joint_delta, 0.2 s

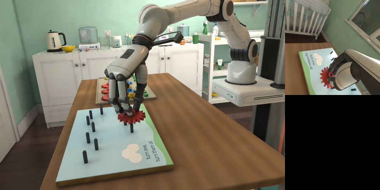R joints -32 48 52 -13 51 -15, 748 466 100, -1 -1 -100, 83 56 -1, 13, tips 22 49 176, 34 82 178, 8 84 178, -14 61 79, -31 59 72. Torso joints 358. Base. Camera 813 1089 348, -15 -94 -31, -98 18 -5

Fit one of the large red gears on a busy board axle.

R501497512512482501487t503514496i498491497m500494498r500500500l501499501 B500500500
